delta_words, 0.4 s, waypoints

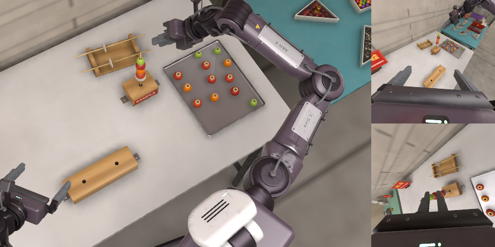R 43 1327 792, -67 74 10, 74 64 22, 17. L -226 1231 351, 34 55 76, 93 -8 -36, 110. Base. Camera 2405, 8 92 38, 100 -9 0

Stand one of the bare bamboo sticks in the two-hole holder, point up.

R left 18 down 30 away 18 tipnear 17 cw 17 tipright 2 L right 0 tipaway 0 B500500500
